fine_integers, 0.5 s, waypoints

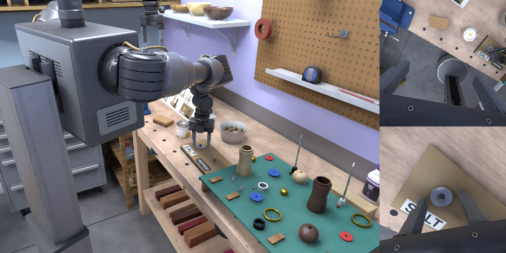R 560 -22 47, 0 0 -100, 51 -86 0, 56. L 555 290 468, 0 0 -100, 0 -100 0, 110. Base. Camera -319 -783 725, 65 61 -45, 69 -72 1
55978,-2180,4696,30295,8286,2,5611,55486,29036,46753,31408,1,-5,11000,0,0,0

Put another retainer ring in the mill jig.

56086,-14731,13861,31419,-845,63,5611,55458,28973,46783,31411,-2,1,11000,0,0,1
